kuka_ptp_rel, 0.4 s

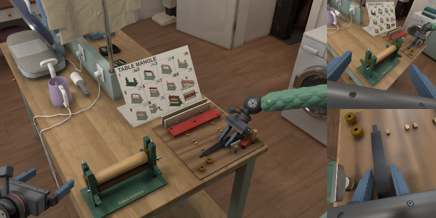R joints 91 68 -108 111 -54 46 -67, 690 -274 29, 3 71 -70, 100 -4 0, 34. L joints -45 83 62 119 -47 49 -41, 629 471 365, 53 -76 -37, -82 -58 0, 110. Torso joints 685. Base. Camera 1 536 1032, 65 -45 -62, -58 -81 -1

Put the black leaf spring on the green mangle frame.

R: PTP_REL {A1 -0.10, A2 -0.10, A3 0.01, A4 -0.06, A5 0.00, A6 -0.02, A7 -0.02}
R: GRIP(0.0)
